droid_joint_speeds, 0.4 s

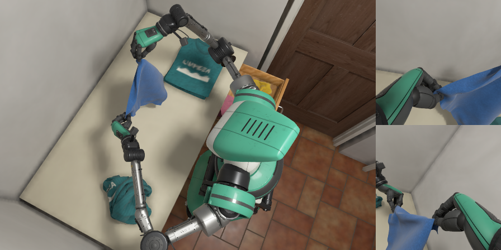R joints 94 51 -32 93 92 -81 -2, 541 -202 1278, 32 31 -89, 65 62 45, 0, tips 13 43 125, 21 50 125, 6 52 127, -13 47 122, -28 49 110. L joints 106 50 -93 111 61 -26 105, 561 -25 1088, 5 -87 -49, -100 -2 -7, 0, tips 15 -43 124, 22 -50 126, 6 -48 126, -12 -47 122, -28 -49 109. Torso joints 216. Base. Camera 188 343 2187, 9 -34 -93, -95 -30 2

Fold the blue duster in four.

[0.09, -0.16, -0.08, -0.44, 0.18, -0.35, -0.50, 1.00, 0.000, 0.000, 0.000, 0.000, 0.000, 0.000, 0.000, 0.000, 0.000, 0.000, 0.000, 0.000, 0.000, 0.000, 0.000, 0.45, -0.21, -0.15, -0.37, 0.98, -0.48, -1.20, 1.00, 0.000, 0.000, 0.000, 0.000, 0.000, 0.000, 0.000, 0.000, 0.000, 0.000, 0.000, 0.000, 0.000, 0.000, 0.000, 0.001, 0.000, 0.000, 0.000]
